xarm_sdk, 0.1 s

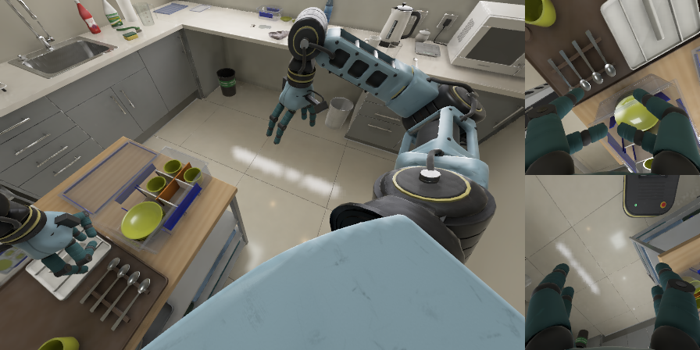R 399 -331 231, 0 0 -100, 0 100 0, 112, tips 19 -66 131, 19 66 131, -19 66 131, -19 -66 131. L 412 251 142, -2 1 -100, 100 -2 -2, 65, tips 18 35 131, 19 -46 131, -19 -13 105, -19 14 106. Base. Camera 112 -39 579, 46 -31 -83, -55 -83 0
right.set_servo_cartesian([398.8, -331.0, 230.7, 179.9, -0.1, -180.0])
right.set_gripper_position(850)
right.move_thumb(18.6, -65.9, 131.2)
right.move_index(18.6, 65.7, 131.2)
right.move_middle(-18.6, 65.7, 131.2)
right.move_ring(-18.6, -65.7, 131.2)
left.set_servo_cartesian([411.8, 251.0, 141.6, -178.8, -0.6, 88.9])
left.set_gripper_position(492)
left.move_thumb(18.3, 35.0, 131.4)
left.move_index(18.6, -45.9, 131.4)
left.move_middle(-18.6, -13.2, 105.5)
left.move_ring(-18.6, 13.5, 106.5)
base.move(0.0, 0.0, 0.0)

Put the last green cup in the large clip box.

left.set_servo_cartesian([383.5, 285.6, 135.2, -176.5, -2.6, 104.8])
left.set_gripper_position(493)
left.move_thumb(18.3, 34.6, 131.4)
left.move_index(18.6, -46.2, 131.4)
left.move_middle(-18.6, -12.7, 106.0)
left.move_ring(-18.6, 13.8, 106.6)
base.move(0.0, 0.1, 0.0)
